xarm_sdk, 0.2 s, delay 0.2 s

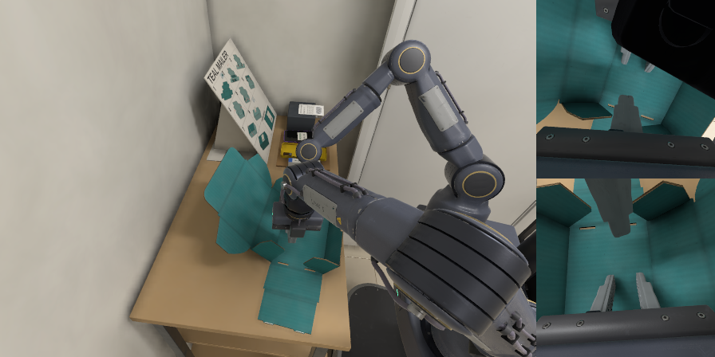R 468 3 18, -4 59 -81, 100 8 1, 30. L 463 63 67, 7 -5 -100, -95 -31 -5, 0. Base. Camera 387 474 680, 23 -68 -70, -95 -33 0
right.set_servo_cartesian([468.3, 3.0, 18.1, 179.6, -36.1, 94.7])
right.set_gripper_position(231)
left.set_servo_cartesian([462.8, 63.0, 67.0, -177.3, -4.1, -71.9])
left.set_gripper_position(0)
base.move(0.0, 0.0, 0.0)

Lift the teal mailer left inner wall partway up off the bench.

right.set_servo_cartesian([467.1, 2.6, 5.5, 179.6, -35.2, 94.7])
right.set_gripper_position(232)
left.set_servo_cartesian([443.7, 124.7, 105.9, -182.8, -3.0, -43.1])
left.set_gripper_position(278)
